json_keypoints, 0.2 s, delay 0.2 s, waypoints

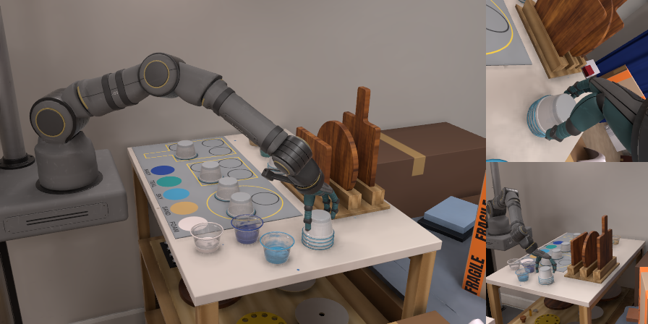R 575 -271 58, 4 -5 -100, 92 40 1, 67, tips 12 -1 105, 20 79 106, 5 80 106. Base. Camera 53 -1148 616, 33 86 -38, 93 -36 0
{"arm": {"points": [570.6, -265.7, 177.9, 534.8, -288.7, 57.5, 615.0, -253.9, 58.8], "thumb": [12.3, -0.5, 104.7], "index": [20.3, 79.1, 106.0], "middle": [5.4, 79.7, 105.5]}, "base": [0.0, 0.0, 0.000]}

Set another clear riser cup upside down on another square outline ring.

{"arm": {"points": [570.5, -265.5, 177.9, 543.1, -285.0, 57.6, 606.7, -257.3, 58.6], "thumb": [12.3, 10.5, 104.7], "index": [20.3, 70.1, 106.0], "middle": [5.4, 67.6, 105.5]}, "base": [0.6, 0.6, -0.001]}
